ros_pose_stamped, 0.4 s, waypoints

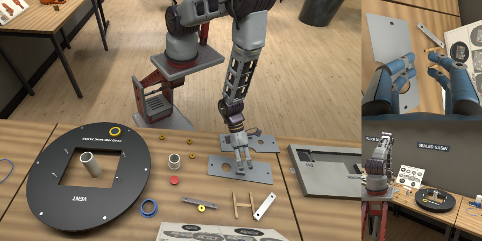R 765 -46 94, 67 -6 -74, 55 -63 55, 24, tips 19 -20 147, 18 20 147, -18 20 147, -18 -20 147. Base. Camera 968 -509 836, -55 36 -75, 52 85 3
pose: {position: {x: 0.7655, y: -0.0462, z: 0.0943}, orientation: {x: 0.846, y: 0.392, z: 0.315, w: 0.180}}
gripper: {position: 0.0237}
thumb: {thumb_x: 0.0187, thumb_y: -0.0198, thumb_z: 0.1467}
index: {index_x: 0.0184, index_y: 0.0199, index_z: 0.1467}
middle: {middle_x: -0.0184, middle_y: 0.0197, middle_z: 0.1468}
ring: {ring_x: -0.0184, ring_y: -0.0195, ring_z: 0.1468}
base: {forward: 0.0000, left: 0.0000, turn_left: 0.000}

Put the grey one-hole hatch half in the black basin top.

pose: {position: {x: 0.7658, y: -0.0487, z: 0.0676}, orientation: {x: 0.898, y: 0.416, z: 0.122, w: 0.072}}
gripper: {position: 0.0234}
thumb: {thumb_x: 0.0187, thumb_y: -0.0200, thumb_z: 0.1473}
index: {index_x: 0.0184, index_y: 0.0196, index_z: 0.1470}
middle: {middle_x: -0.0184, middle_y: 0.0200, middle_z: 0.1469}
ring: {ring_x: -0.0184, ring_y: -0.0199, ring_z: 0.1469}
